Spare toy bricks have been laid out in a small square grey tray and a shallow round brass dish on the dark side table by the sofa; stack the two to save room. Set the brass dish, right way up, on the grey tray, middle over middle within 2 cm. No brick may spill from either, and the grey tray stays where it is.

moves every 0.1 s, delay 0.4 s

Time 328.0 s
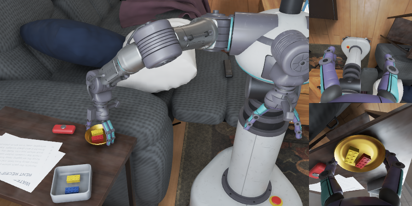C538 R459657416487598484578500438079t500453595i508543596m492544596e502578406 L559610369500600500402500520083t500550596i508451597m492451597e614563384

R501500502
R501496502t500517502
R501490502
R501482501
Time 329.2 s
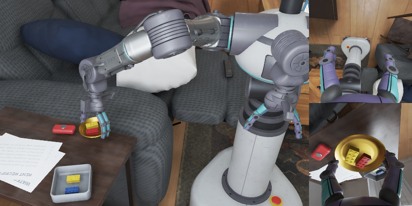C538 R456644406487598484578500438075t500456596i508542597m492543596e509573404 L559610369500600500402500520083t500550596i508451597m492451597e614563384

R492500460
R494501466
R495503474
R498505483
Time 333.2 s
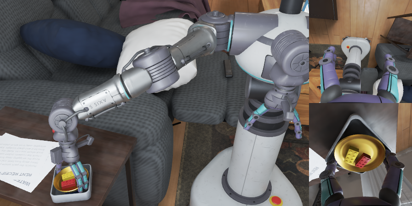C538 R448653373495597478578490438081t500452596i508545597m492545596e501593405 L559610369500600500402500520083t500550596i508451597m492451597e614563384

hold
R503500504
hold
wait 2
R504496504
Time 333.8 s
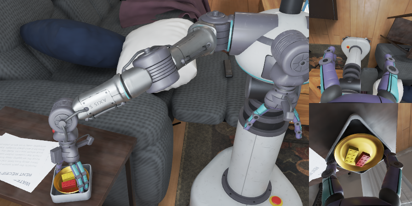C538 R448653373495597478578490438083t500451596i508546597m492548596e501593405 L559610369500600500402500520083t500550596i508451597m492451597e614563384

R504492505
R504485505
R505477505
R507466508t500501500
R509460511
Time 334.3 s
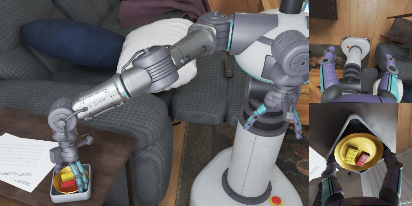C538 R448651373495597478578490438083t500451596i508547597m492548596e501592405 L559610369500600500402500520083t500550596i508451597m492451597e614563384

R509464512
R508473510
R505486507
hold
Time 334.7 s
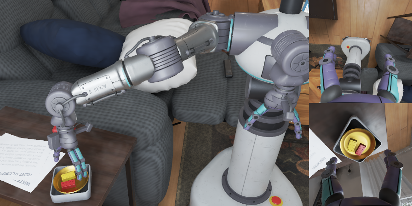C538 R450638375495597478578490438083t500452596i508547597m492548596e505582403 L559610369500600500402500520083t500550596i508451597m492451597e614563384

hold
hold
hold
hold
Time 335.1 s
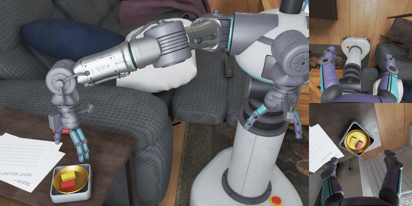C538 R451631377495597478578490438083t500452596i508547597m492548596e507577403 L559610369500600500402500520083t500550596i508451597m492451597e614563384

R502501502
hold
hold
hold
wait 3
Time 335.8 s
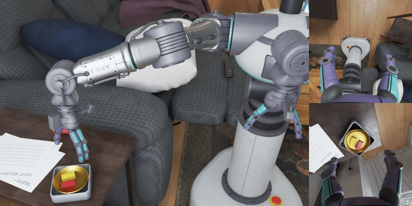C538 R451631377495597478578490438083t500452596i508547597m492548596e507577403 L559610369500600500402500520083t500550596i508451597m492451597e614563384

hold
hold
hold
hold
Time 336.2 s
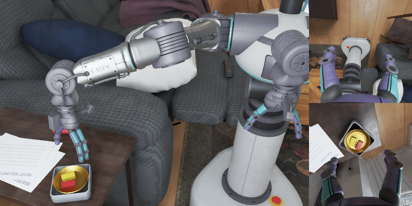C538 R451631377495597478578490438083t500452596i508547597m492548596e507577403 L559610369500600500402500520083t500550596i508451597m492451597e614563384

hold
hold
hold
hold
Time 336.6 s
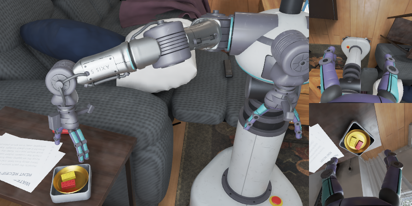C538 R451631377495597478578490438083t500452596i508547597m492548596e507577403 L559610369500600500402500520083t500550596i508451597m492451597e614563384

done
